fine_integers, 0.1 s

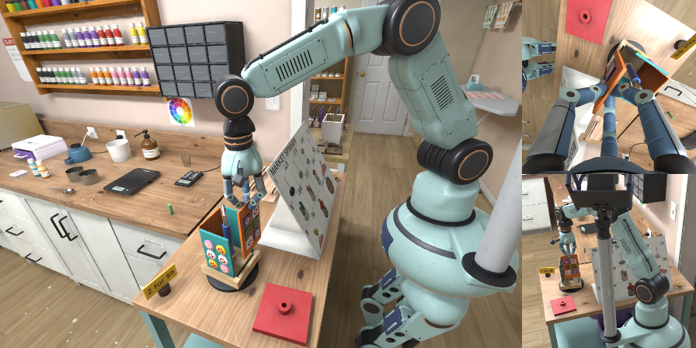R 457 290 254, -3 0 -100, 99 -14 -3, 2, tips 0 -12 146, 6 4 145, -5 4 146. Base. Camera 239 721 603, 33 -81 -49, -93 -35 -5
45713,28977,25369,-23521,-20470,404,155,0,-1185,14635,647,425,14491,-529,417,14576,0,0,0

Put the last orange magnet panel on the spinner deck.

46886,29806,21569,-23519,-20426,342,312,-100,615,13535,-553,-775,13491,671,-1083,13476,-2,1,0
